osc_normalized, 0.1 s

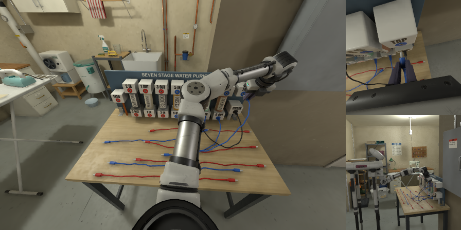R 811 -377 253, 41 0 -91, -1 -100 0, 13. Base. Camera 255 4 589, 76 3 -65, 5 -100 0

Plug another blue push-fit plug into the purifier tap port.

[0.000, 0.000, 0.000, 0.000, 0.000, 0.000, 1.00, 0.000, 0.000, 0.000]
